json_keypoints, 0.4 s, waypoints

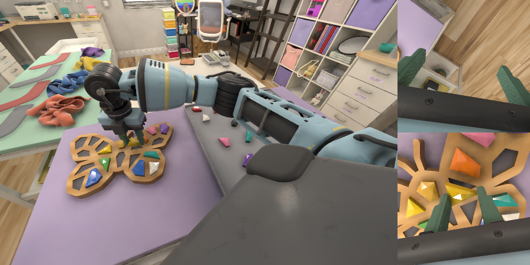R 582 -118 54, 0 0 -100, -67 -74 0, 40. L 414 336 286, 0 0 -100, 0 100 0, 110. Base. Head -43 46. Camera 198 -55 429, 51 -47 -72, -68 -73 0
{"right": {"points": [582.0, -117.7, 174.2, 602.4, -96.0, 54.2, 561.9, -140.3, 54.3]}, "left": {"points": [413.5, 335.5, 406.0, 413.5, 400.5, 286.0, 413.5, 270.5, 286.0]}, "base": [0.0, 0.0, 0.000], "head": [-0.749, 0.800]}

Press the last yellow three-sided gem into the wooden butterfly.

{"right": {"points": [582.9, -118.1, 159.0, 600.4, -99.5, 38.9, 565.7, -137.5, 39.1]}, "left": {"points": [413.6, 335.5, 405.9, 413.6, 400.6, 285.9, 413.6, 270.6, 285.9]}, "base": [-0.1, -0.1, 0.000], "head": [-0.747, 0.800]}
